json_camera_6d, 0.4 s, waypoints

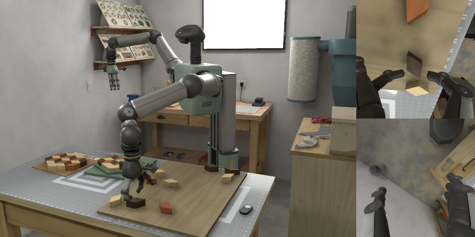R -442 -219 2213, 2 97 23, 33 21 -92, 126, tips 0 -75 145, 23 74 147, 0 74 147, -23 74 147. L -161 287 1197, 2 97 24, -38 23 -90, 43, tips 0 31 129, 23 -102 129, 0 -29 131, -23 -102 129. Base. Camera 1570, -2 -97 -23
{"right": {"position": [-0.442, -0.219, 2.213], "rotation": [0.944, -0.100, 0.315, 0.330, 0.214, -0.920], "gripper": 0.126, "thumb": [0.000, -0.075, 0.145], "index": [0.023, 0.074, 0.147], "middle": [0.000, 0.074, 0.147], "ring": [-0.023, 0.074, 0.147]}, "left": {"position": [-0.161, 0.287, 1.197], "rotation": [0.925, 0.069, -0.374, -0.380, 0.231, -0.896], "gripper": 0.043, "thumb": [0.000, 0.031, 0.129], "index": [0.023, -0.102, 0.129], "middle": [0.000, -0.029, 0.131], "ring": [-0.023, -0.102, 0.129]}, "base": [0.000, 0.000, 0.000]}

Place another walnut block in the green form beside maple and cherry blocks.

{"right": {"position": [-0.442, -0.219, 2.213], "rotation": [0.944, -0.099, 0.315, 0.330, 0.213, -0.920], "gripper": 0.126, "thumb": [0.000, -0.075, 0.145], "index": [0.023, 0.074, 0.147], "middle": [0.000, 0.074, 0.147], "ring": [-0.023, 0.074, 0.147]}, "left": {"position": [-0.159, 0.304, 1.206], "rotation": [0.919, 0.062, -0.390, -0.394, 0.218, -0.893], "gripper": 0.040, "thumb": [0.000, 0.028, 0.129], "index": [0.023, -0.103, 0.129], "middle": [0.000, -0.027, 0.131], "ring": [-0.023, -0.102, 0.129]}, "base": [0.001, 0.000, -0.001]}
